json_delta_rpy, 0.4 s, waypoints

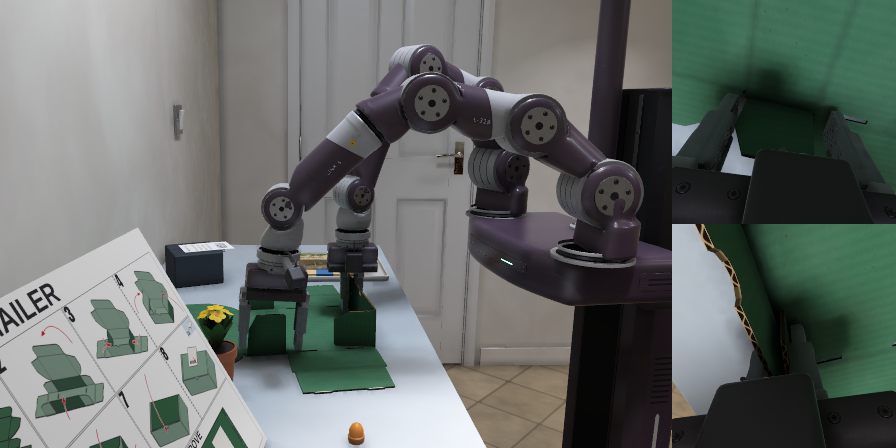R 406 -69 17, 1 1 -100, 100 -9 0, 14. L 577 121 29, 9 0 -100, -100 -3 -9, 80. Base. Camera 639 1087 413, -17 -97 -19, -99 17 1

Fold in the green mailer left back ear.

{"right": {"position": {"x": -0.5, "y": -0.6, "z": -9.6}, "rotation": {"roll": -0.6, "pitch": 0.2, "yaw": -0.2}, "grip": 0.00}, "left": {"position": {"x": -21.1, "y": -1.7, "z": 14.6}, "rotation": {"roll": -0.1, "pitch": 0.8, "yaw": -0.8}}, "base": {"forward": -0.1, "left": 0.1, "turn_left": 0.0}}
